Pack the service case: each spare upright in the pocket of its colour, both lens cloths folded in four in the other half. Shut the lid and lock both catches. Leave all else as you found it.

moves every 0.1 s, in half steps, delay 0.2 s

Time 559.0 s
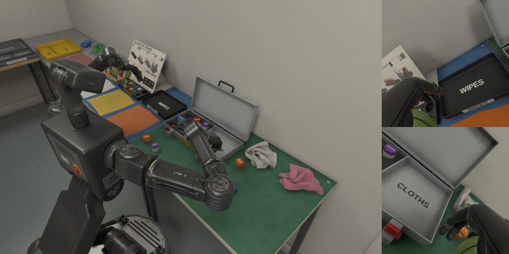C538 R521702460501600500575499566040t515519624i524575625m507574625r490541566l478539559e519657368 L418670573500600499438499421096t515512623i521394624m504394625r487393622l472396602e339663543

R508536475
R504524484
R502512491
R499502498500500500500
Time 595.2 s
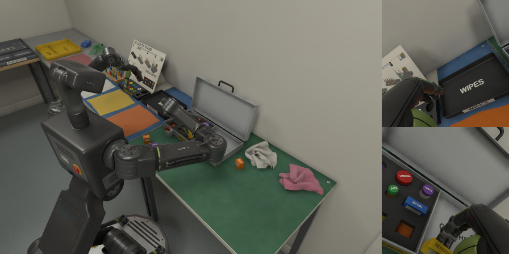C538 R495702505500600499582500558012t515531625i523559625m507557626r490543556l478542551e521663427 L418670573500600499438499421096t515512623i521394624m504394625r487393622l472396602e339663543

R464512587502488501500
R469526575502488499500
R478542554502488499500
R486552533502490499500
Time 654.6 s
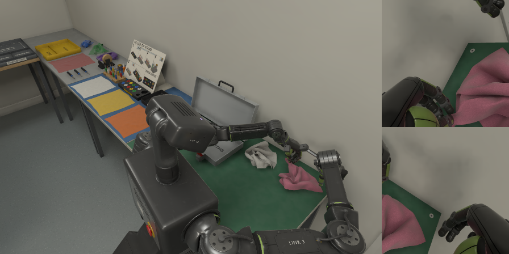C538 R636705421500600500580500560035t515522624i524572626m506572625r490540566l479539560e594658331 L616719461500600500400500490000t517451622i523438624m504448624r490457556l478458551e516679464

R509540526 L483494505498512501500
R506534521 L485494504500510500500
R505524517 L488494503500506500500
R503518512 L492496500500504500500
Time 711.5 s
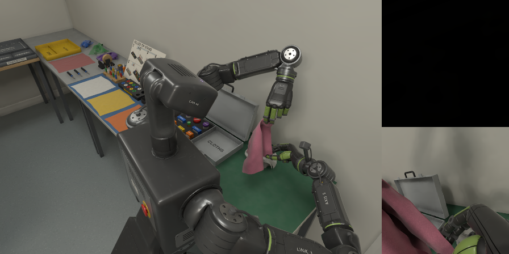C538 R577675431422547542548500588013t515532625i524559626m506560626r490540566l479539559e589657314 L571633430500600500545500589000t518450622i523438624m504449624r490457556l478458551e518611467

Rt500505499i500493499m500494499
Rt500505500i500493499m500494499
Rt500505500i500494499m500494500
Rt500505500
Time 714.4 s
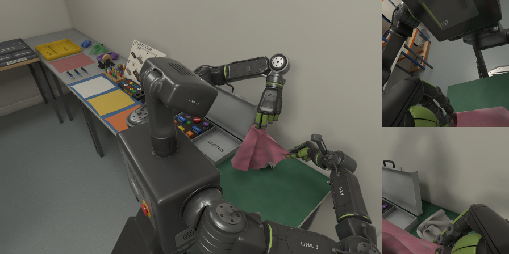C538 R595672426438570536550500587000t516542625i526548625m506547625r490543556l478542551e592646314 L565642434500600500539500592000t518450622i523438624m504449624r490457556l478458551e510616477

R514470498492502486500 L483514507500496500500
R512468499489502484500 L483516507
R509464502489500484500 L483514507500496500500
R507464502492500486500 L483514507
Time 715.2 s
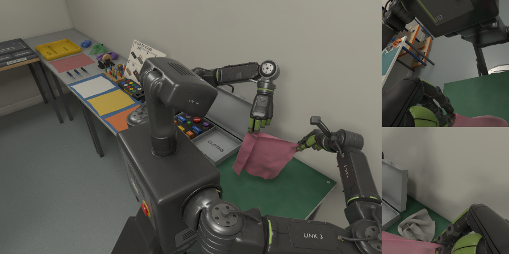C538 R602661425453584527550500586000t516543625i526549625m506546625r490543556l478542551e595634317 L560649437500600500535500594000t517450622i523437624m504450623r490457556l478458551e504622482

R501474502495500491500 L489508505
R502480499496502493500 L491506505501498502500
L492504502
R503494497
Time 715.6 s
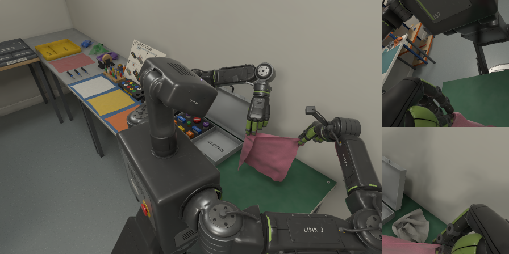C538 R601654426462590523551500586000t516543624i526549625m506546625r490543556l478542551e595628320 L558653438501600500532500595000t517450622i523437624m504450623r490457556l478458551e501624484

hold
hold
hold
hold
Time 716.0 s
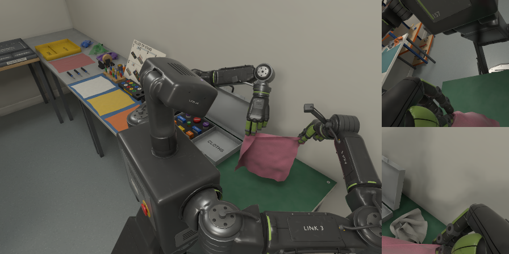C538 R601653426463591522552500586000t516543624i526550625m506546625r490543556l478542551e595627321 L558653438501600500532500595000t517450622i523438624m504450623r490457556l478458551e501624484

hold
R493502483499500498500 L487504489
R483508469498500494500 L479510475e493502504
R475514453496500493500e498498457 L470516459e493502504
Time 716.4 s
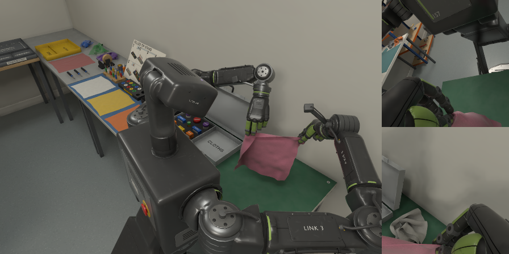C538 R601653426463591522552500586000t516543624i526550625m506546625r490543556l478542551e595627321 L558653438501600500532500595000t517450622i523438624m504450623r490457556l478458551e501624484

R468518443495500491500e494494450 L465520448
R462518438493500490500 L461524442
R459522435492500488500 L461526440
R459524435492498488500 L461526442
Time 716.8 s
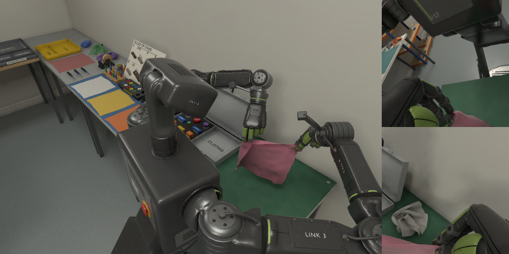C538 R596656418468593519551500586000t516543624i526550625m506546625r490543556l478542551e594626312 L553656430501600500532500595000t517450622i523437624m504450623r490457556l478458551e499625485

R460524436493498490500 L461526442
R462522444493500491500 L464522446
R466518453493500491500 L469518455
R473512464 L476514467
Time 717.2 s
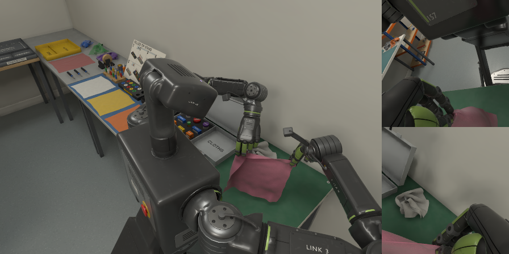C538 R589661406476596515551499586000t516543624i527550625m506546625r490543556l478542551e592627300 L546661419500600500532500595000t517450622i523438624m504450623r490457556l478458551e499628485

R480508474497498497500 L483510476501500502500e507498496
R490504486 L488506487
R495500495498500499500
R498498499
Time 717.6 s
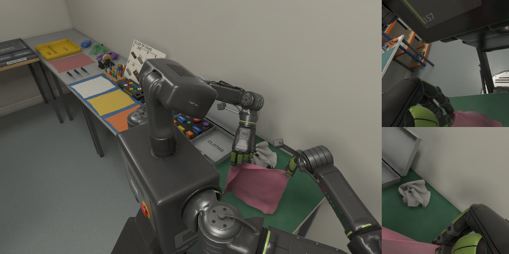C538 R583665396482598512551499586000t516543624i527550625m506546625r490543556l478542551e589627293 L541666410500600501532499595000t517450622i523438624m504449623r490457556l478458551e501629484

hold
hold
hold
B494498500
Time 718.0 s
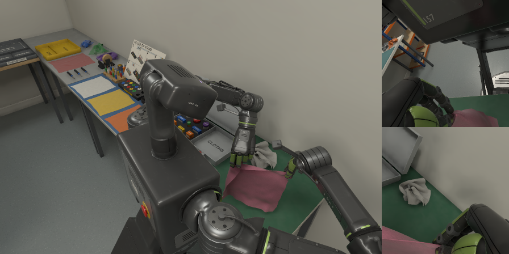C538 R583665396482598511551500586000t516543624i527550626m506545625r490543556l478542551e589627293 L541666410500600501532500595000t517450622i523438624m504449623r490457556l478458551e501629484

B482493500
B467488500
B457484501
B453482501
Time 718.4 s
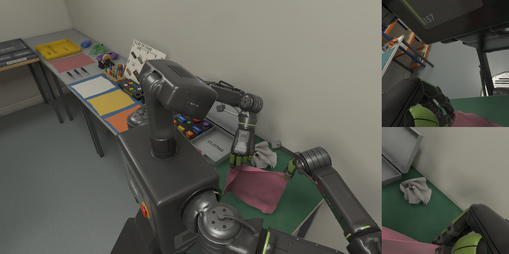C538 R582666394482598510551501586000t516543624i527550626m506545625r490543556l478542551e587627290 L539666408499600500532500595000t517450622i523438624m504449623r490457556l478458551e498629482

B457483500
B468488500
B484494500
L509504516
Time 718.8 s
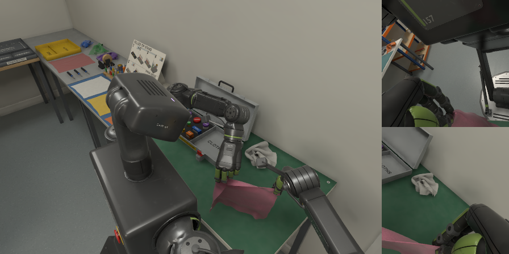C538 R568665378483598511551499586000t516543624i527550626m506545625r490543556l478542551e575627275 L526665392500600501532499595000t517450622i523438624m504449623r490457556l478458551e486629466

hold
hold
hold
hold
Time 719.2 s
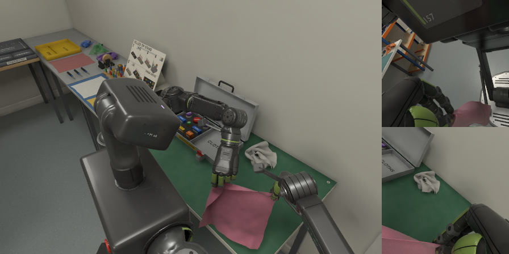C538 R566665375482598511551500586000t516543624i527550626m506545625r490543556l478542551e573627272 L524666388500600500532500595000t517450622i523438624m504449623r490457556l478458551e483629463

hold
hold
hold
hold
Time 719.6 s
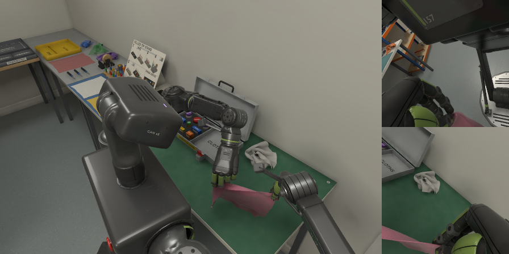C538 R565665374482598511551500586000t516543624i527550626m506545625r490543556l478542551e572627272 L523666387500600501532499595000t517450622i523438624m504449623r490457556l478458551e483629463

R498498501 L498498501500500500500
hold
hold
hold
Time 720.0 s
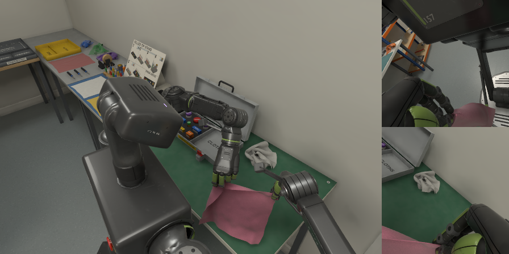C538 R566665374482598511551500586000t516543624i527550626m506545625r490543556l478542551e572627272 L524666388500600500532500595000t517450622i523438624m504449623r490457556l478458551e483629463

hold
hold
hold
hold
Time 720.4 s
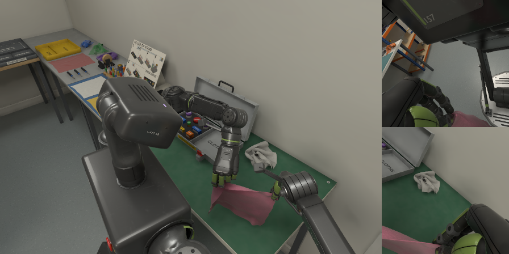C538 R566665374482598511551500586000t516543624i527550626m506545625r490543556l478542551e572627272 L523666388500600500532500595000t517450622i523438624m504449623r490457556l478458551e483629463

hold
hold
R498500501 L496500501
R498510501 L497510503
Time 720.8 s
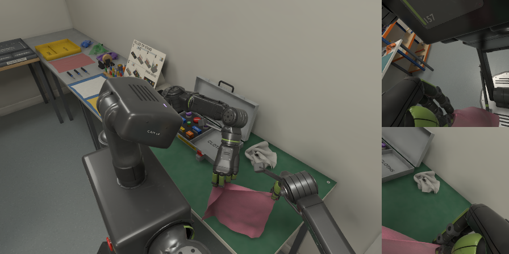C538 R566665374482598511551500586000t516543624i527550626m506545625r490543556l478542551e572627272 L524666388500600500532500595000t517450622i523438624m504449623r490457556l478458551e483629463

R499522502 L497522503
R499536502 L499536504
R499546504 L500546506
R500552506 L500552506
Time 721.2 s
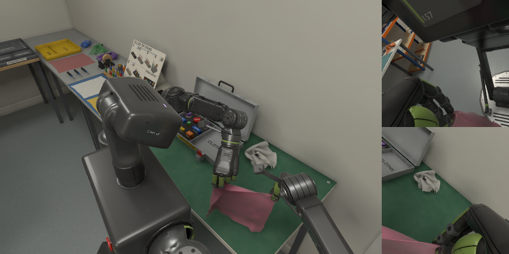C538 R566668374482598511551500586000t516543624i527550626m506545625r490543556l478542551e572628272 L524668388500600500532500595000t517450622i523438624m504449623r490457556l478458551e483631463

R500554508 L500554508
R501552512 L503554512
R504550515499500498500 L505552517e490522503
R507550519 L506550521e490518503
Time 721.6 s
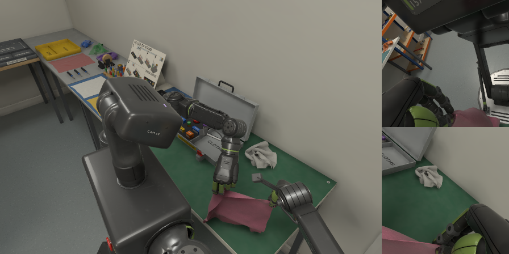C538 R566678376482598511551500586000t516543624i527550626m506545625r490543556l478542551e573633273 L524679389500600500532500595000t517450622i523438624m504449623r490457556l478458551e482637463

R509548525499500498500 L509548525500498500500e488520503
R509546526497500497500 L509548526e492522500
R509544526 L510548530500498500500
R511546526 L510548530
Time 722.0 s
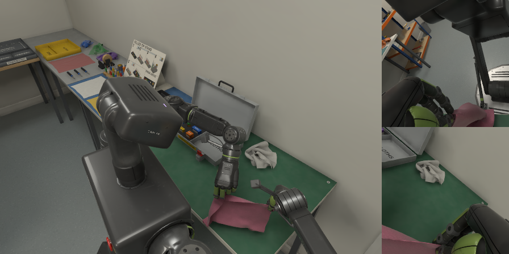C538 R568689380483598510551500586000t516543624i526550626m506545625r490543556l478542551e574639277 L526690393500600500531500595000t517450622i523438624m504449623r490457556l478458551e480641463

R511546526499500496500 L510546528
R512544528 L510546528502498499500
R512542528499502496500 L510546530
R512540530 L511544532500498500500
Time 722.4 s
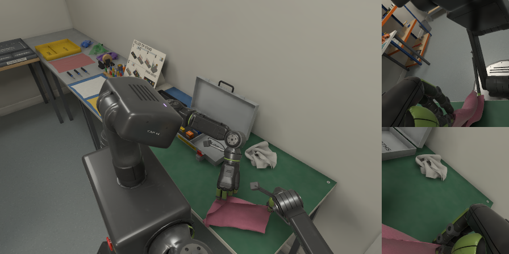C538 R571700386485598508551500586000t516543624i527550626m506545625r490543556l478542551e574644284 L529700399500600500530500595000t517450622i523438624m504450623r490457556l478458551e478646463

R515538531499500496500 L512540534500498500500
R518534534 L515536539
R519528540499500496500 L518532541500498500500
R518526543499500496500 L518528543e505502496
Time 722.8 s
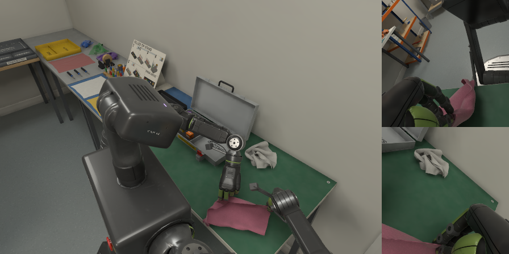C538 R574709392486599508551500586000t516543624i527550626m506545625r490543556l478542551e575649292 L532709406500600500529500596000t517450622i523438624m504450623r490457556l478458551e477650463

R518526543499500496500 L517526545502498499500
R520524542499500496500 L519526545502498499500
R520522542499500496500 L519526545500498500500
R522522542499500496500 L519524545500496500500
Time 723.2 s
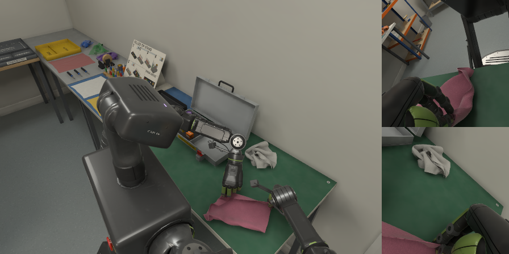C538 R577715400488599506551500586000t517544624i527550626m506544624r490543556l478542551e574652302 L536715414500600499528501596000t517450622i523438624m504450623r490457556l478458551e478651462

R521518544499500496500 L519520547
R521514546498502494500 L519516547502498499500
R522510548 L520512549502498499500
R522506548499500496500 L520510550
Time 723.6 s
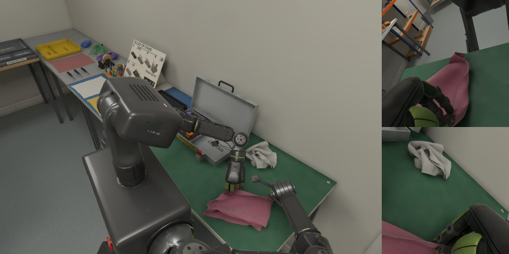C538 R582721411491599505551501586000t517544624i527550626m506545625r490543556l478542551e573654313 L541721425500600499525501597000t517450622i523438624m504450623r490457556l478458551e480654460

R522504548498500494500 L520508550501496502500
R520504542 L517506545
R518504534499500496500 L513504538502498499500
R513502525 L510502528
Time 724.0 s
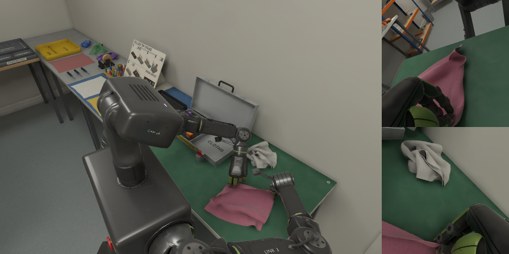C538 R586723421493600503551501586000t517544624i527550626m506545625r490543556l478542551e569655325 L545724434500600499524501597000t517450622i523438624m504450623r490457556l478458551e484654457

R509500516 L505502519
R506498507
R502498499i491482492
L498498499
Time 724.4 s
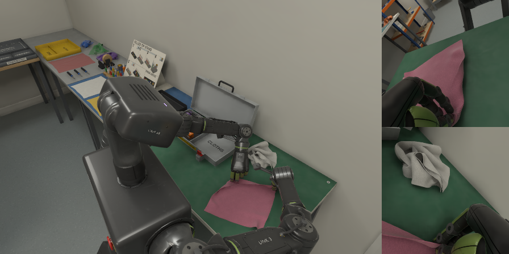C538 R590725429495600502551501586000t517544624i527550626m506545625r490543556l478542551e566655333 L548725442500600499523501597000t517450622i523438624m504450623r490457556l478458551e488655454

hold
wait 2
Lt500489494i499507498m501503497r499501502l500501501
Lt498510500i500499500m502491500r500501503l501502505
Lt498523502i500494501m502483501r500502508l501502507
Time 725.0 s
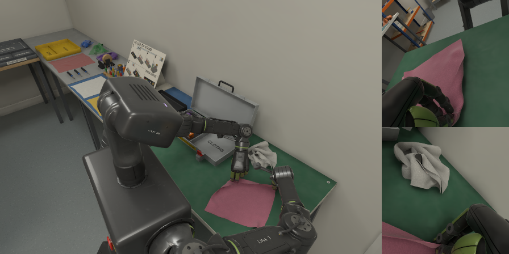C538 R590725429495600503551500586000t517544624i527551626m506545625r490543556l478542551e566655334 L549725442500600500523500597000t517450622i523438624m504449623r490457556l478458551e488655454

Lt497527503i500493501m501482502r500501505l501501506
L498498499500498500500t498520502m500487502
Lt499508501m500496501r500500502l500500502
Lt500501500
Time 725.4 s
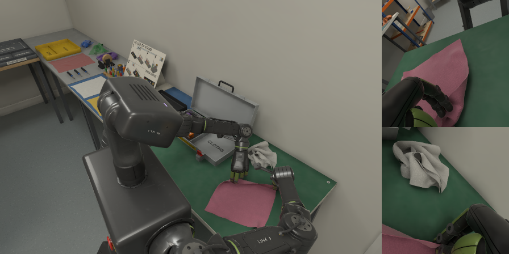C538 R590725429495600503551500586000t517544624i527551626m506545625r490543556l478542551e566655334 L548725442500600500522500597026t515472624i524431625m506432625r490459563l479461558e488655454

Lm500502500r500500502
Lm500501500r500501501
Lr500501501
Lr500501501
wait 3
L501496496
L500496494
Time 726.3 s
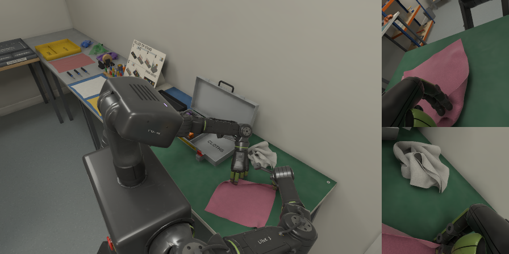C538 R590725429495600503551500586000t517544624i527551626m506545625r490543556l478542551e566655334 L548725442500600500522500598031t515476624i524430625m506431625r490460566l479461559e488655454

hold
hold
L498478499t500502500i500498500m500498500
L496456499e495474514
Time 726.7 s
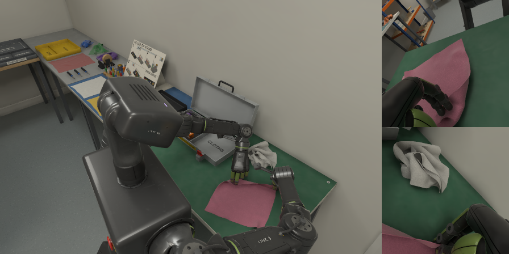C538 R590725429495600503551500586000t517544624i527551626m506545625r490543556l478542551e566655334 L549725442500600500522500598031t515476624i524430625m506431625r490460566l479461559e488655454

L496442501502496499500m500498500
L494442502502490499500
L493460498500478500500
L493480496498470501500
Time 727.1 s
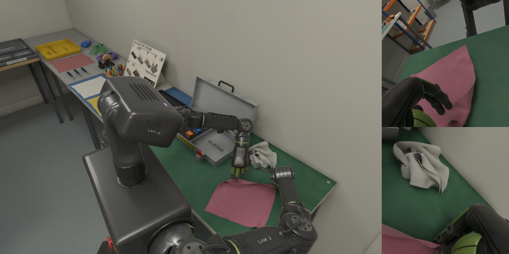C538 R590725429495600503551500586000t517544624i527551626m506545625r490543556l478542551e566655334 L548717442500600501520499598034t515478624i524428625m506428625r490460566l479461559e486650457

L493492496498466501500
L495494495500464500500
L495494495500464500500
L495494495500464500500
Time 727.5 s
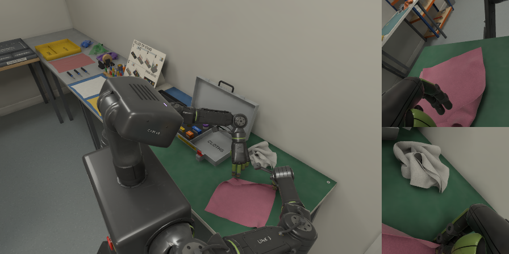C538 R590725429495600503551500586000t517544624i527551626m506545625r490543556l478542551e566655334 L547713442500600500498500600035t515478624i524428625m506428625r490460566l479461559e478649462

L495496495500464500500e467494515
L495496495500466500500
L495494495499466498500
L495494495499464498500
